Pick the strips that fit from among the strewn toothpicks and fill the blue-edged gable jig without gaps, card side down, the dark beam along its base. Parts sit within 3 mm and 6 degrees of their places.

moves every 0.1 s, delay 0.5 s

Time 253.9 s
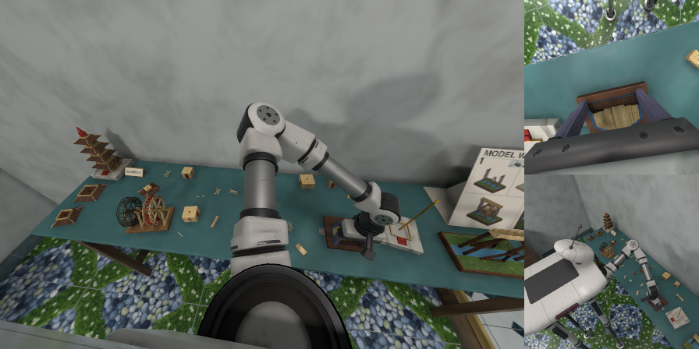C548 R574654308499600500401499511084e498556335

R500502500
hold
R500502500
hold
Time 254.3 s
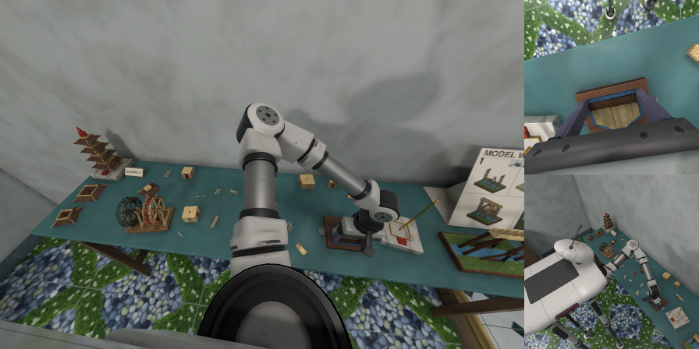C548 R575654310499600500401499511084e497557335

hold
hold
hold
hold
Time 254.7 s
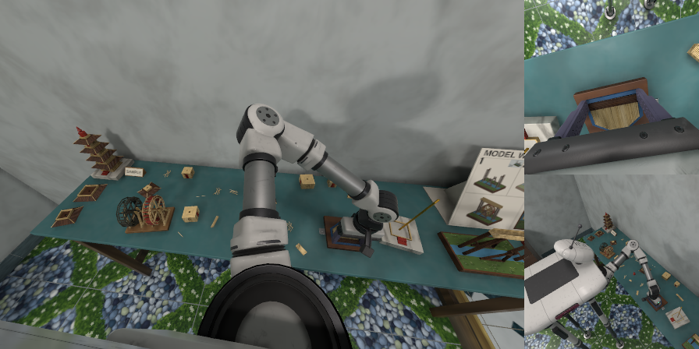C548 R575655310499600500401499511084e498557335

R500501500
hold
R500502500
hold
R500500500
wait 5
R500500500500500500514
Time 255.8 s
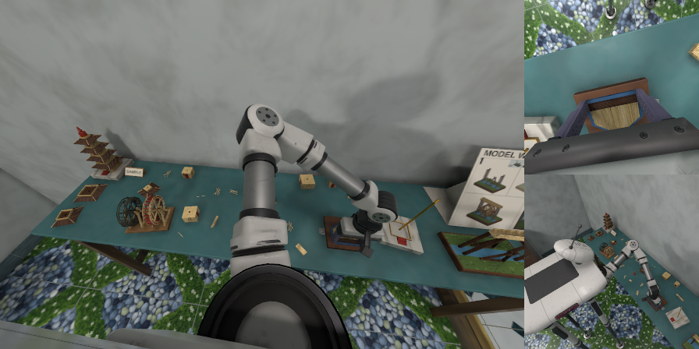C548 R575655310499600500401499511084e498557335

R500500500500500500513
hold
hold
hold
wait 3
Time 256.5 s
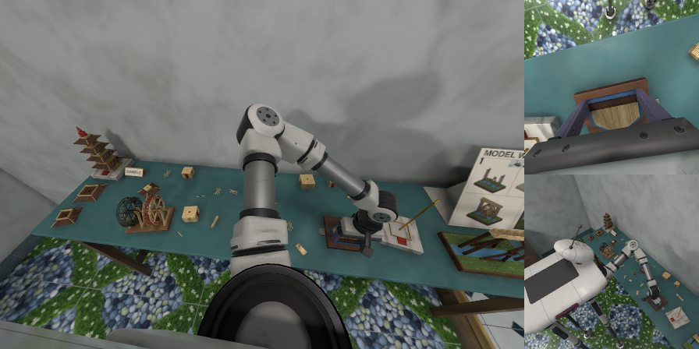C548 R575655310499600500401499511094e498557335

R500488500
R500474500
R499461500
R500456500e485491496
R500461500e486499498
R500473500
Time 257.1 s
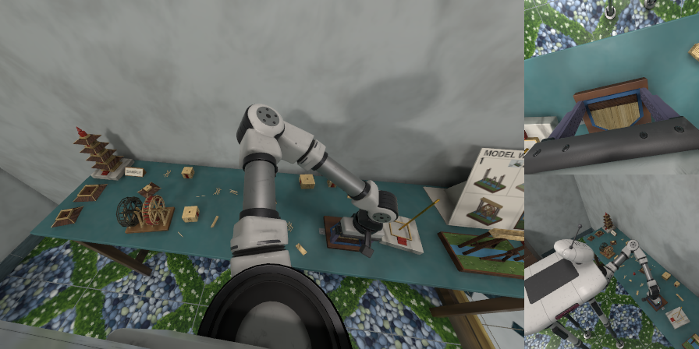C548 R575655310499600499401499511097e497556335

R500485500
hold
hold
hold
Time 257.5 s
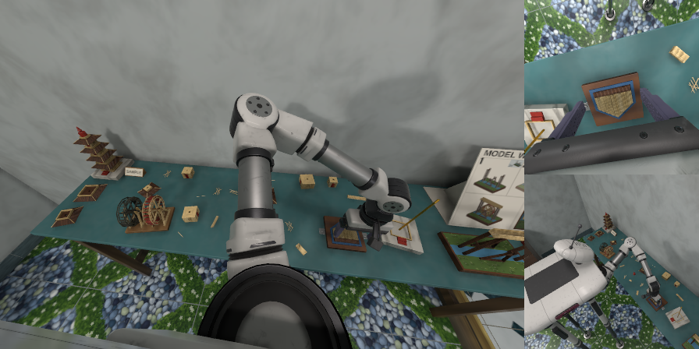C548 R575638310499600500401500511097e492551333

R500500500
hold
hold
hold
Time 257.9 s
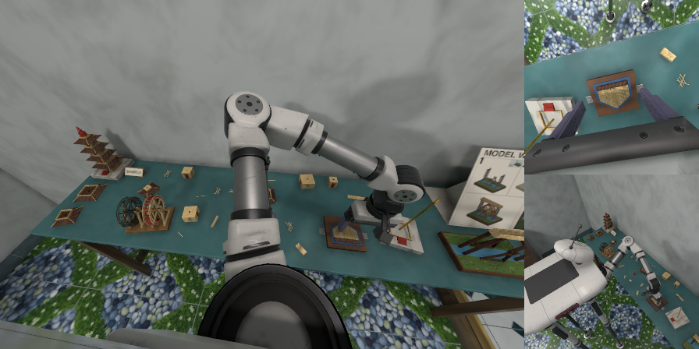C548 R575632310499600500401499511097e491549332

hold
hold
hold
hold
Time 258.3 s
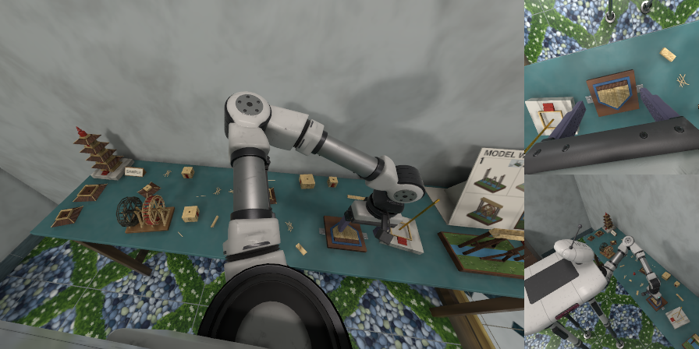C548 R575632310499600500401499511097e491549332

hold
hold
hold
hold
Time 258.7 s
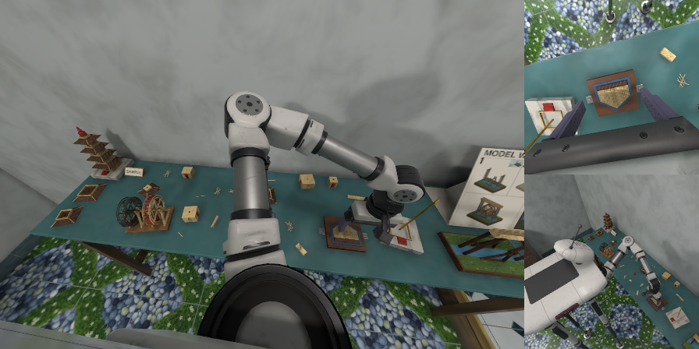C548 R575632310499600500401499511097e491549332

done
